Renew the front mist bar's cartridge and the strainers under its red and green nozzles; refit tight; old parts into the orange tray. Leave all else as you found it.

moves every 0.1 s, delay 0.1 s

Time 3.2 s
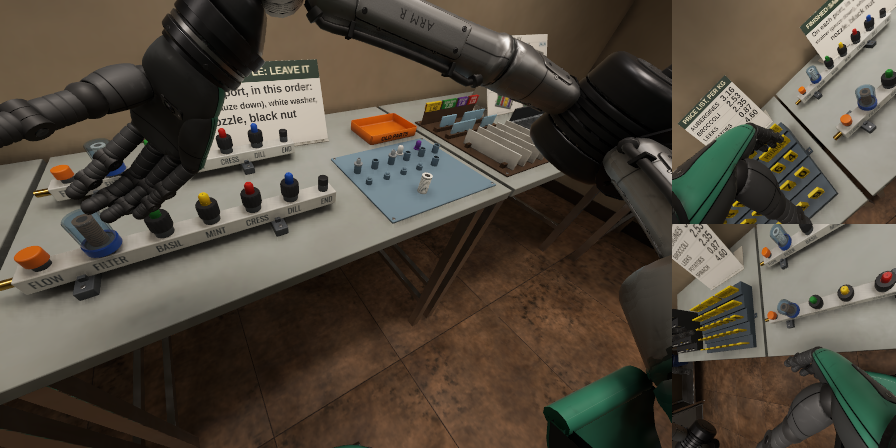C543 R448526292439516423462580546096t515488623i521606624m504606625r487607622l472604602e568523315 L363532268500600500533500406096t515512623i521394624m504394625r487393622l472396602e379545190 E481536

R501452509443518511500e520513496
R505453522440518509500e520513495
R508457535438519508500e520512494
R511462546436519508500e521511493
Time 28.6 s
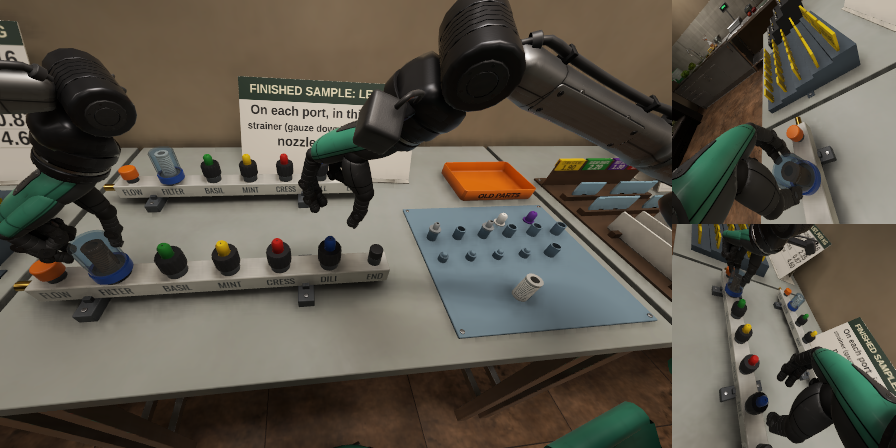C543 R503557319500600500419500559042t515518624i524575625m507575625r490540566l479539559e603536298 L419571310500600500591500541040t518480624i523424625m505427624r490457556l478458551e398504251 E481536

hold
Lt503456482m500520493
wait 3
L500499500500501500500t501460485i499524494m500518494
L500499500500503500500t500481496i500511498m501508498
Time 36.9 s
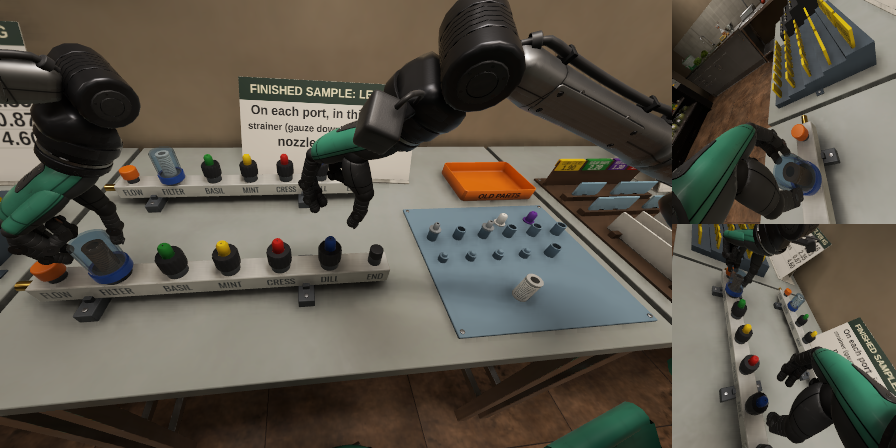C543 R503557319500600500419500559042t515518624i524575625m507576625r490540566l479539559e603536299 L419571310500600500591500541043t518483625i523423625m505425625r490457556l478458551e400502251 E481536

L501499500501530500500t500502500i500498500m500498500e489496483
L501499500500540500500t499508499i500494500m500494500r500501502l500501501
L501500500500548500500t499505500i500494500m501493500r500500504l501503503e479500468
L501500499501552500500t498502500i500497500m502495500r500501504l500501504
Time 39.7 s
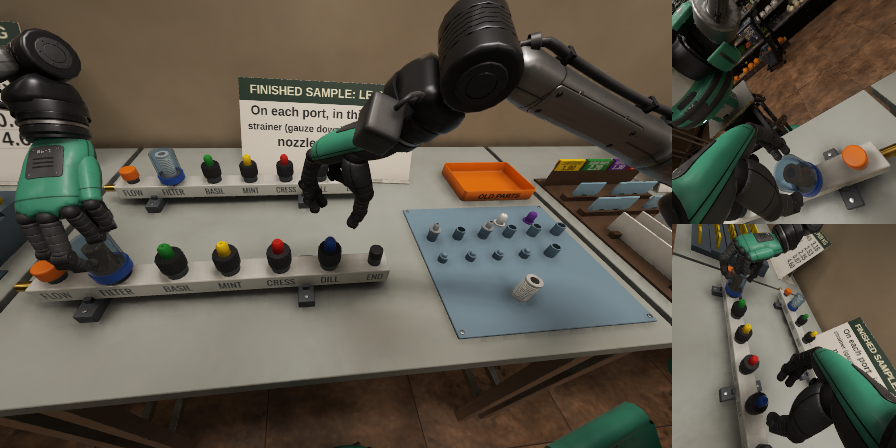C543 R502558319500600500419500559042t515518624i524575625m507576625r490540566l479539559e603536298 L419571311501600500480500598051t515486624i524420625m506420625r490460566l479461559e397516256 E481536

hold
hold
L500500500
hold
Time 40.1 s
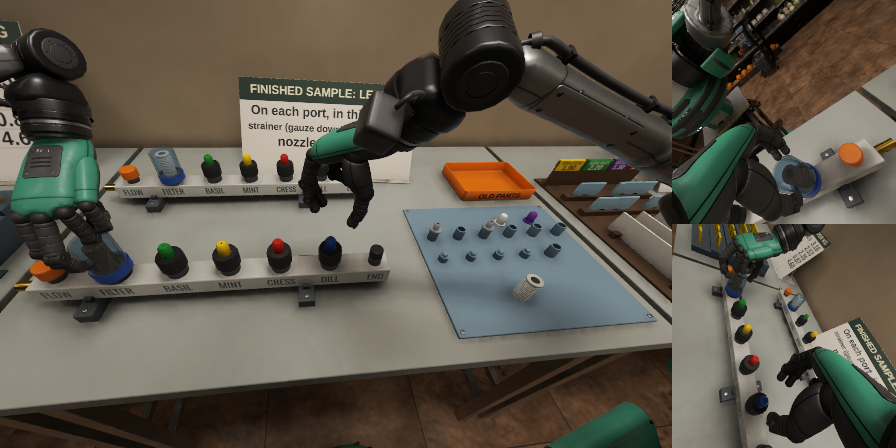C543 R503558319500600500419500559042t515518624i524575625m507576625r490540566l479539559e603536299 L419571310501600500483500599051t515486624i524420625m506420625r490460566l479461559e398515257 E481536

L500500500500499501500t500495500i500505500m500505500
L500500500500498500500t500489500i500511500m500511500
L500500500500495500500t500495500i500502500m500502500
L500499499500490500500t501483497i499505499m500504498r500499498l500500498
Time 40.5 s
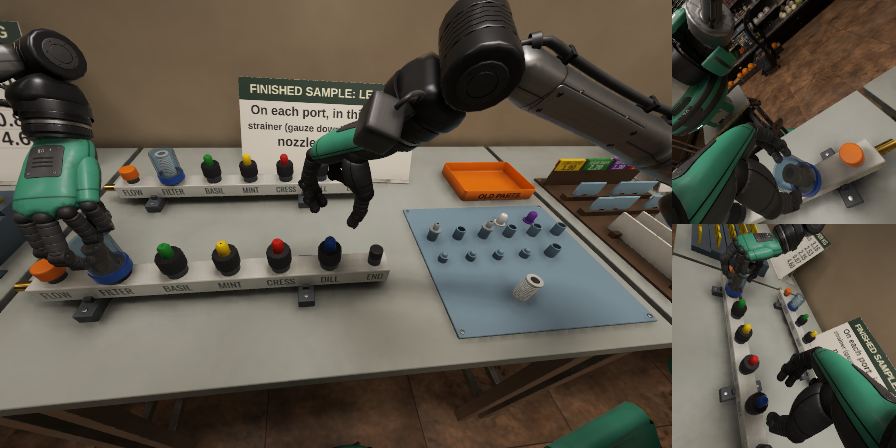C543 R503558319500600500419500559042t515518624i524575625m507575625r490540566l479539559e603536298 L419571311500600500481500598043t515484625i524425626m506426626r490460566l479461559e398515257 E481536

L500499499500483500500t503466490i498513497m499511495r500500497e495499496
L500500499500475500500t506455483i498520495m499519493l501500497
L500499498500466500500i498520495m499518494r500500497e487500487
L500499498500456499500t507455481i498524493m500522492r500500497l501499498
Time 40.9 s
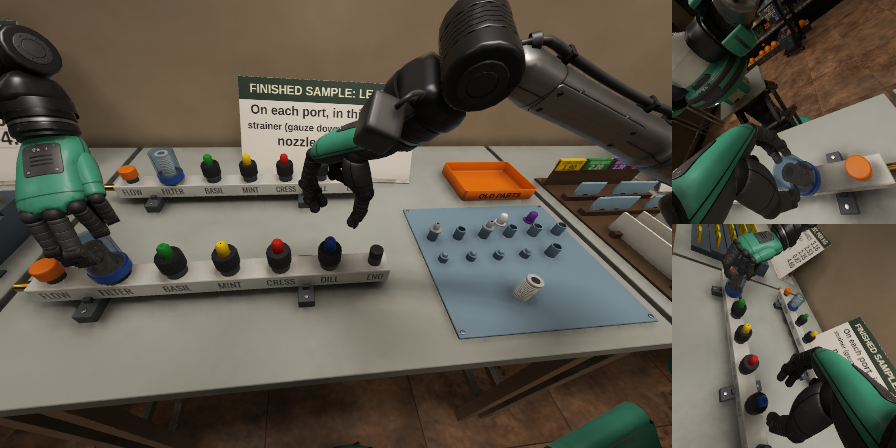C543 R503558318500600500419500559042t515518624i524575625m507576625r490540566l479539559e603536298 L419571311499600500453499588040t513481624i524425625m506426624r490460564l479460557e396515254 E481536

Re500499500 L501499498500450499500r500500497l500500498e478500470
L501499497500448499500r500500497l500500498
L501499497499447499500t508454481m499521493r500500497l500500498
L501499498500447499500
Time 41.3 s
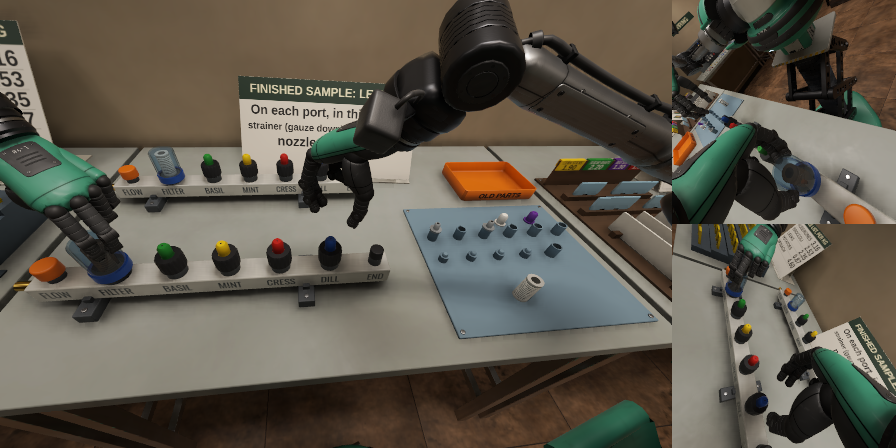C543 R503557318500600500419500559042t515518624i524575625m507575625r490540566l479539559e603536298 L419571311499600500406499535040t512481624i524426625m507427624r490460560l479460554e388515243 E481536

L502499497500447499500t510454481r500499497l500499498
L502498497500447499500
L503499498500448498500t510456482i497522494m500520493l500499498
L503498497500449498500e493501461
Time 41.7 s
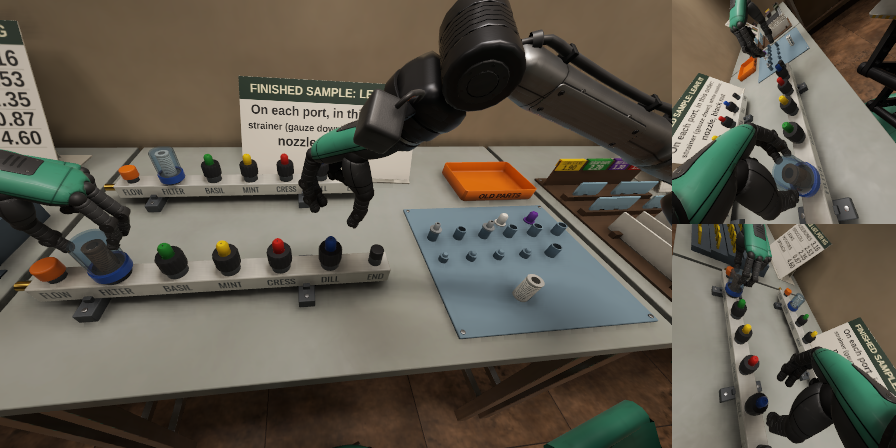C543 R503557319500600500419500559042t515518624i524575625m507576625r490540566l479539559e603536298 L418570311499600500409499459040t512481624i524426625m506426625r490459557l479459552e380518224 E481536

L504498497500451499500t510456483i498521494r499499499l500499499
L505498497500454499500
L506499497500456499500e499502486
L507499497500457499500t510458484i497522494m499520493r500498500e498507494
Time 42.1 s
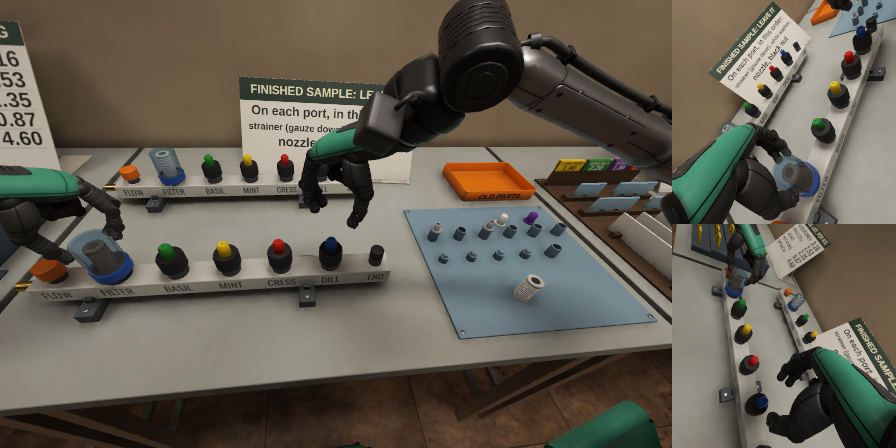C543 R503558319500600500419500559042t515518624i524575625m507575625r490540566l479539559e603536298 L418571311500600499458499409040t512481624i524426625m506426625r490458556l478458551e378518211 E481536

L506499497500456500500t511458484e499508506
L506499498499453500500t512459484e501499517
L506499498499450500500t511458484e506485528
L506500498499448500500e511478538
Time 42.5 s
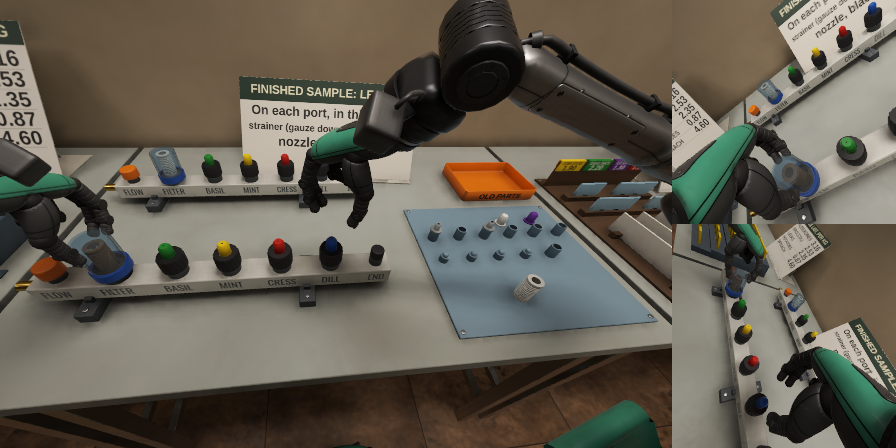C543 R503558319500600500419500559042t515518624i524575625m507575625r490540566l479539559e604536298 L418570311500600500525500403040t513480624i523425625m505426625r490457556l478458551e378519212 E481536

L505500499499448500500t510457483i498524494m500521493e517475545
L505500499499448500500e521476547
L504500500499447501500e525479548
L504500501499447501500t506457482i498526493m500521492e529482547
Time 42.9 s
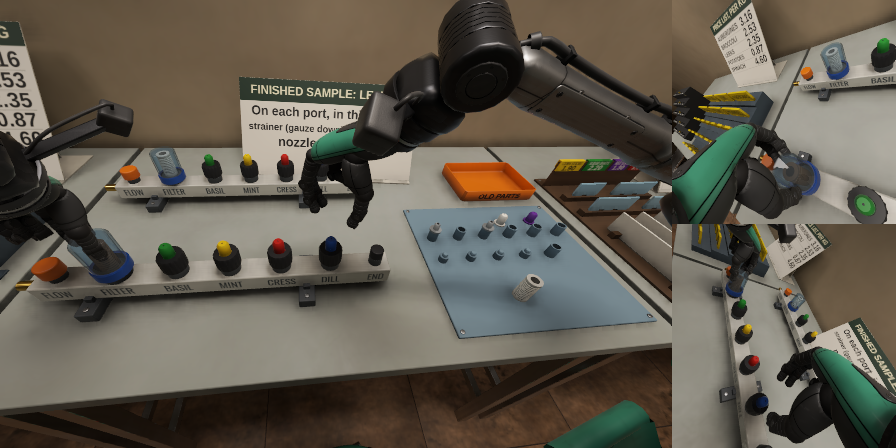C543 R503558319500600500419500559042t515518624i524575625m507575625r490540566l479539559e603536299 L418570310501600501586500449040t517480624i523424626m505426625r490457556l478458551e384510229 E481536

L503500501499447500500e528489542
L501500501499447500500t502458483m501519493e526494536
L501500500499448500500e527491530
L501498500499461500500e523489520
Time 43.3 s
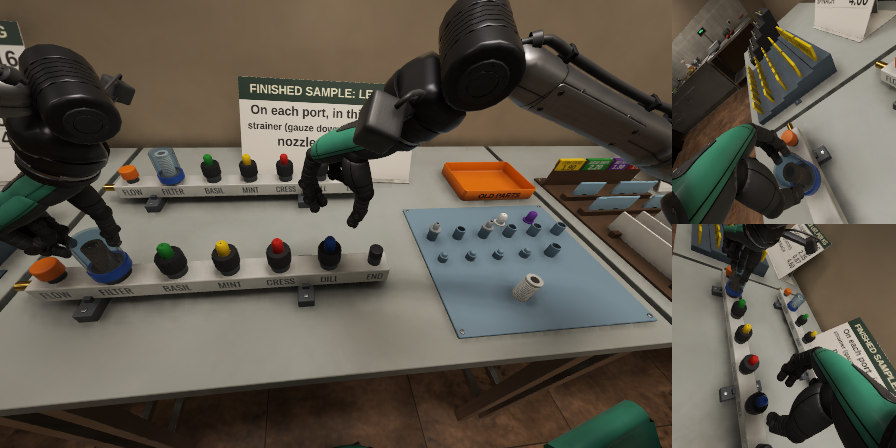C543 R503557319500600500419500559042t515518624i524575625m507575625r490540566l479539559e603536298 L419570310500600501597500524039t519480624i523424626m505427624r490457556l478458551e395505246 E481536

L500496501500481500500e514489508
L500496500500494500500t501458483i498525493e506493501
Le502497500
Lt500459484m499518494
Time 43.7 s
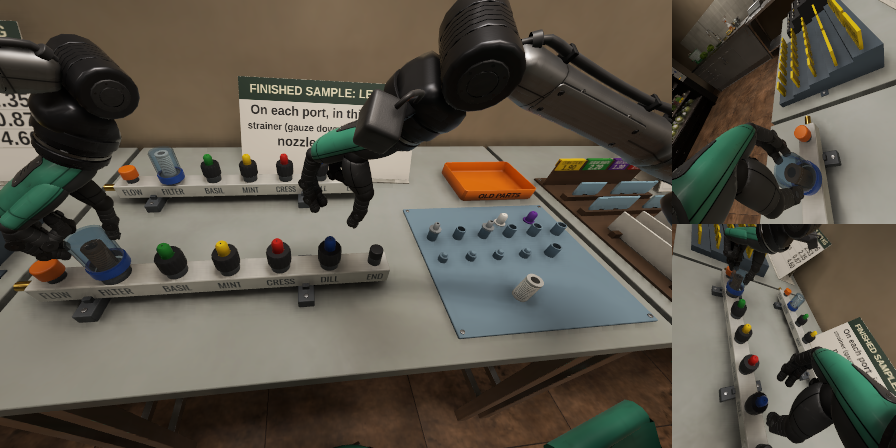C543 R503557319500600500419500559042t515518624i524575625m507576625r490540566l479539559e603536298 L419569310500600500587500549040t519480624i523424626m506427625r490457556l478458551e401500251 E481536

hold
Lt500459484i498524493
hold
L500498500t501462486i498522494m501518494
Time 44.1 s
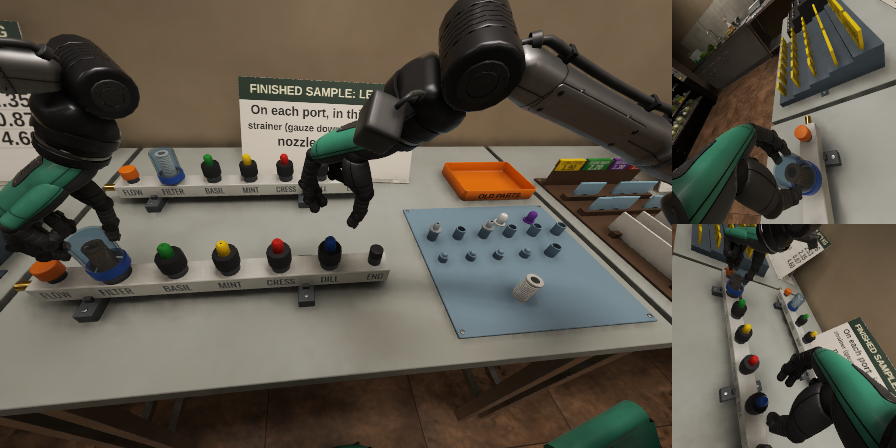C543 R503557319500600500419500559042t515518624i524575625m507575625r490540566l479539559e603536298 L419569310500600500587500549040t516480624i524424625m505426625r490457556l478458551e401501251 E481536

L500490500t501465488i498520495m501516494
L500481500t502468490i498518496m500515495
L500475500t502469491i498517496m499514496e503489494
L500473500t503471492e507484493
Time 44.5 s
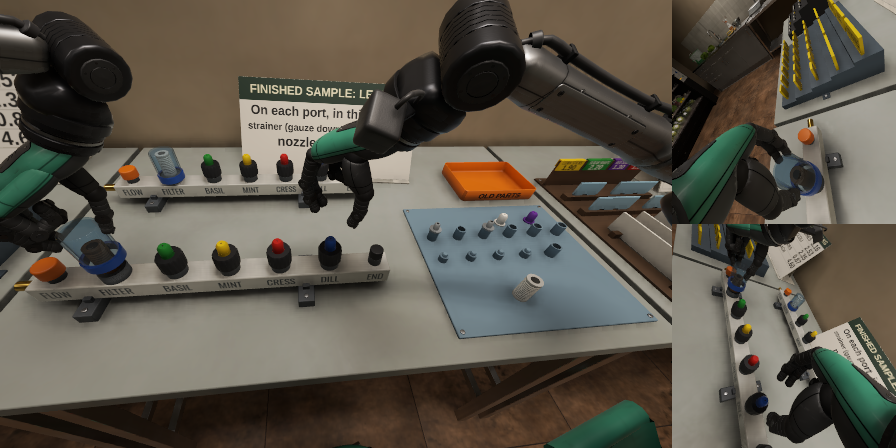C543 R503557319500600500419500559042t515518624i524575625m507575625r490540566l479539559e603536298 L419564310500600500587500548040t514480624i524425625m506426625r490457556l478458551e401499251 E481536

L500476499i498516497m500513496e508483493
L500482499500502500500t503472492e505488494
L501488496500508500500i498515497e499492491
R498500500 L500491492500516500500e492495485
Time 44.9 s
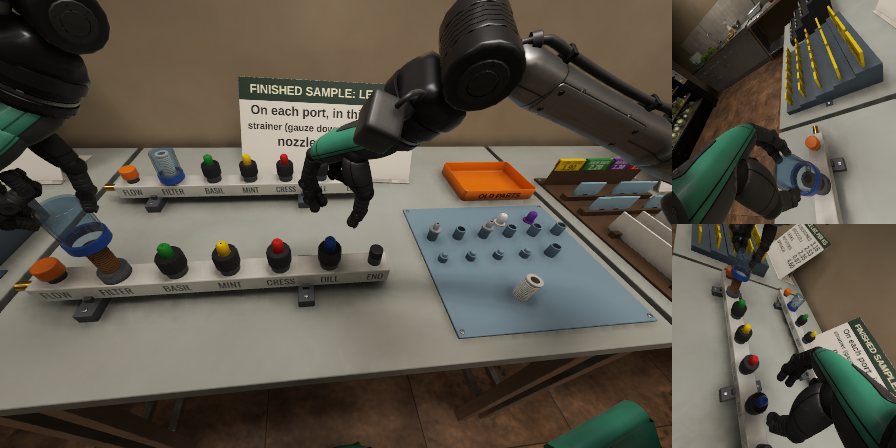C543 R502557319500600500419500559042t515518624i524575625m507576625r490540566l479539559e603536298 L419554310500600500589500546040t514481624i524425626m506426625r490457556l478458551e404493248 E481536

R490500499500499500500 L497491487500528500500t502473493m500512496e483496473
R480500498 L493491484500537499500e475500462
R468500496500498500500 L486494483500542499500e467512455
R457501496500498500500 L480498484501543500500e464522450
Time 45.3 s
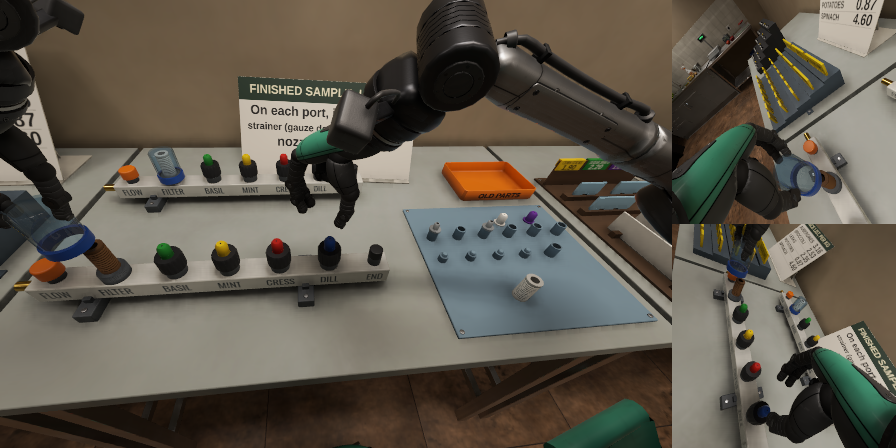C543 R496558318500600500418500558042t515518624i524575625m507575625r490540566l479539559e599536302 L417551305500600500600500503041t514481624i524425625m506426625r490457556l478458551e397492237 E481536

R451502496500497500500 L478500486501543500500e463535448
R449501496501497500500 L478500486500542500500e465548448
R449501495501497501500 L478501485500542500500
R449501495500497501500 L477500485501542500500
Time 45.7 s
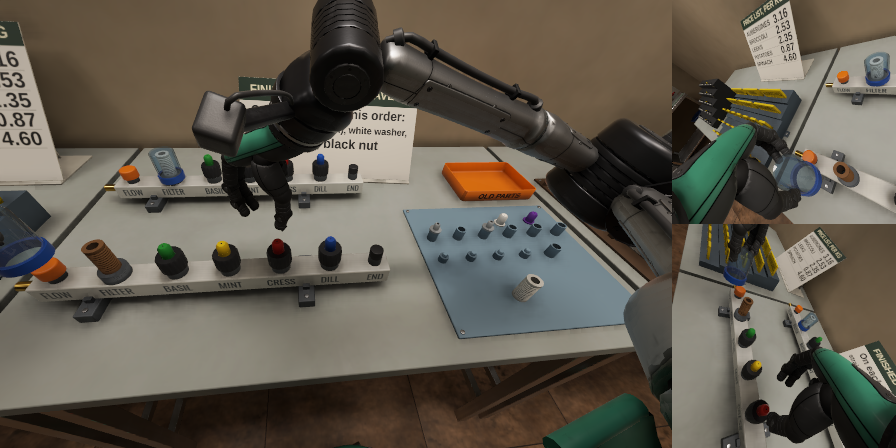C543 R476558316501600500416501554042t515518624i524575625m507576625r490540566l479539559e580537313 L407551298500600500583500444041t514481624i524425625m506426625r490457556l478458551e382506215 E481536

R449502495500497501500 L477499486501543500500
R449501496501497501500 L477500487501543500500
R449501496501497501500 L476501487501542501500
R449501496500497501500 L475501487501542501500
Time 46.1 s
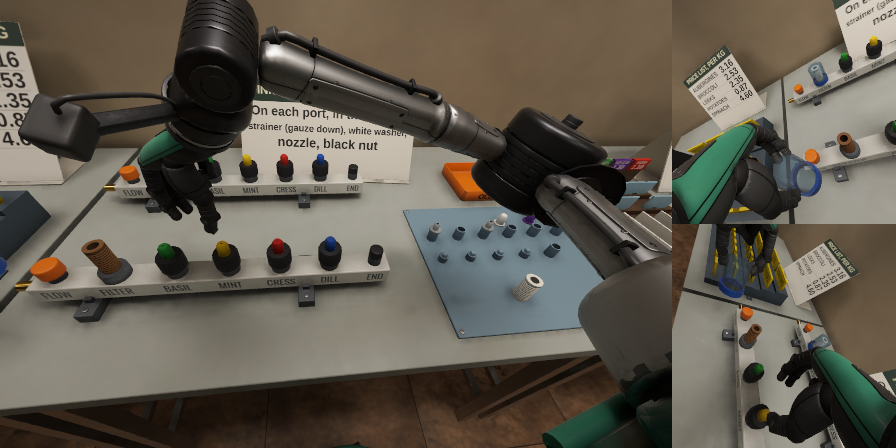C543 R453559314500600500414500550042t515518624i524575625m507576625r490540566l479539559e558536317 L397551292501600500533500406041t514481624i524425625m506426625r490457556l478458551e378527194 E481536

R449502496500497500500 L475501488501543500500
R449501497501497501500 L475501488501542500500
R452501497501497501500e458494490 L476502488501540501500t503473493
R458502497500498501500e464494489 L479502489501537501500
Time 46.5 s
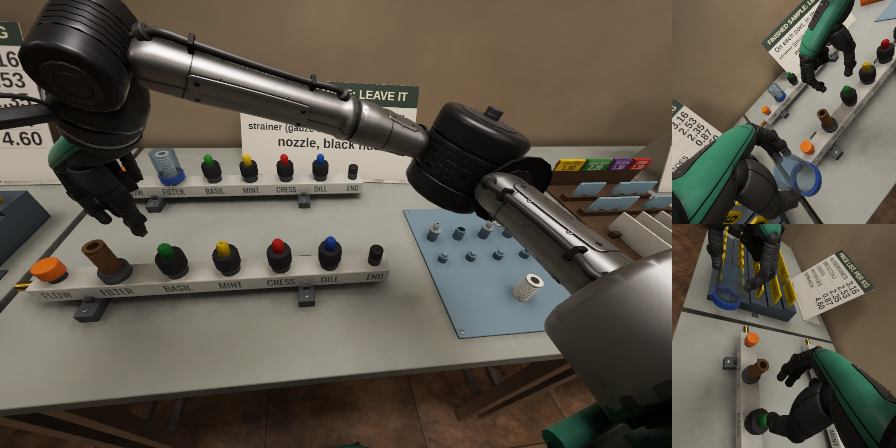C543 R431560312501600500411501546042t515518624i524575625m507576625r490540566l479539559e536535315 L387552287501600500472500404041t514481624i524425625m506426625r490457556l478458551e379536187 E481536

R468506498500498501500 L484501492501529501500
R478512499 L490500495500519501500
R488514500 L496499498500510501500
R495513500
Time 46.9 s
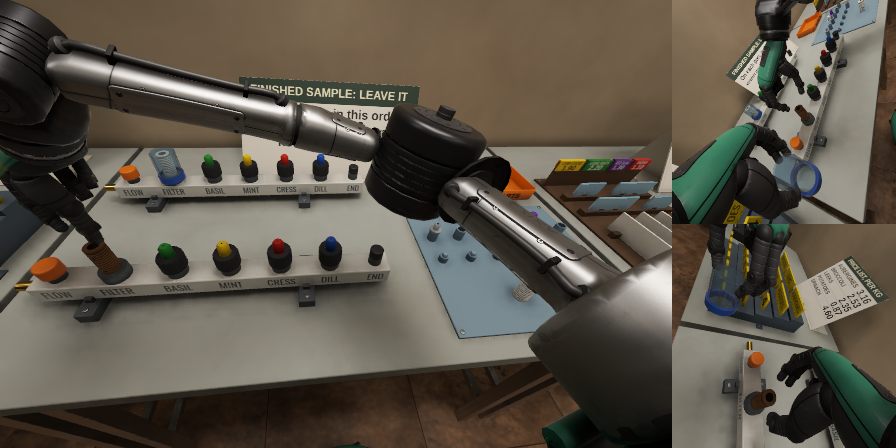C543 R419564311501600500410501544042t515518624i524575625m507576625r490540566l479539559e524534311 L381552284500600501438501422041t515481624i524425625m506426625r490457556l478458551e379533189 E481536

R499508500
hold
hold
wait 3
R501499500
